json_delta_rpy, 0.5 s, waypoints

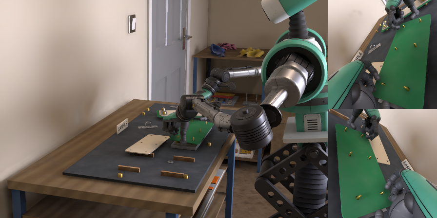R 432 -117 39, 12 13 -98, 63 76 17, 29, tips 16 17 107, 16 78 107, 7 43 74, -10 41 66, -21 39 60. L 434 119 38, 12 -14 -98, -63 75 -18, 29, tips 16 -17 107, 16 -78 108, 7 -43 74, -10 -41 66, -21 -40 59. Base. Camera -4 1742 600, 28 -92 -26, -96 -29 1

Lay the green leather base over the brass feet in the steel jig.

{"right": {"position": {"x": -1.2, "y": -15.0, "z": 12.1}, "rotation": {"roll": 4.1, "pitch": -3.1, "yaw": -0.7}, "thumb": {"thumb_x": 1.8, "thumb_y": -1.0, "thumb_z": -0.6}, "index": {"index_x": -0.2, "index_y": -0.1, "index_z": -0.1}, "middle": {"middle_x": 0.0, "middle_y": 0.0, "middle_z": -0.3}, "ring": {"ring_x": 0.0, "ring_y": 0.1, "ring_z": -0.6}, "little": {"little_x": 0.2, "little_y": -0.1, "little_z": 0.0}}, "left": {"position": {"x": -1.7, "y": 16.3, "z": 10.7}, "rotation": {"roll": -4.3, "pitch": -2.9, "yaw": 0.3}, "grip": 0.29, "thumb": {"thumb_x": 1.7, "thumb_y": 0.6, "thumb_z": -1.1}, "index": {"index_x": -0.1, "index_y": 0.3, "index_z": -0.2}, "middle": {"middle_x": 0.0, "middle_y": 0.0, "middle_z": 0.1}, "ring": {"ring_x": 0.0, "ring_y": 0.0, "ring_z": 0.1}, "little": {"little_x": 0.3, "little_y": 0.0, "little_z": 0.0}}, "base": {"forward": 0.1, "left": 0.1, "turn_left": 0.0}}
